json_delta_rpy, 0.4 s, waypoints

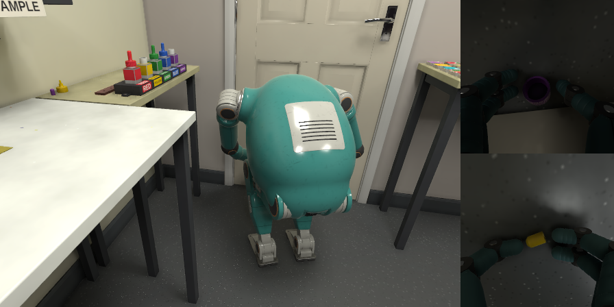R 307 -212 0, 0 0 -100, -77 -64 0, 31, tips 0 -24 129, 12 24 130, -12 24 130. L 489 -4 23, 8 -4 -100, 55 84 1, 47, tips 0 33 146, 12 -32 146, -12 -32 146. Base. Camera -936 419 1056, 87 -15 -46, -16 -99 1

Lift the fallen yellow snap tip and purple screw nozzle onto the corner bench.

{"right": {"position": {"x": -0.1, "y": 0.1, "z": -0.8}, "rotation": {"roll": -0.2, "pitch": -0.4, "yaw": -0.6}, "grip": 0.14, "thumb": {"thumb_x": 0.0, "thumb_y": 5.4, "thumb_z": 0.0}, "index": {"index_x": 0.0, "index_y": -8.0, "index_z": 0.0}, "middle": {"middle_x": 0.0, "middle_y": -8.6, "middle_z": -0.1}}, "left": {"position": {"x": 0.0, "y": 0.2, "z": 0.0}, "grip": 0.25, "thumb": {"thumb_x": 0.0, "thumb_y": -7.0, "thumb_z": 0.0}, "index": {"index_x": 0.0, "index_y": 7.8, "index_z": 0.1}, "middle": {"middle_x": 0.0, "middle_y": 7.8, "middle_z": 0.1}}, "base": {"forward": 0.0, "left": 0.1, "turn_left": 0.0}}
